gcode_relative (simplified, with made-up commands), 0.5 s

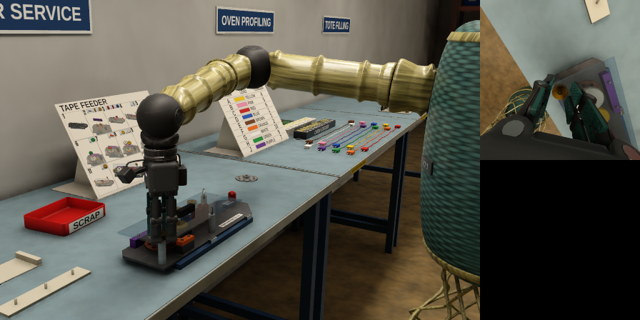R 730 49 93, 0 0 -100, 34 -94 0, 31. Base. Camera 550 985 488, 3 -97 -25, -100 -3 2

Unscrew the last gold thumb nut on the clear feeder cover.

G91 G1 X0.2 Y0.1 Z0.3 A-0.1 B0.0 C-55.7 S30.9
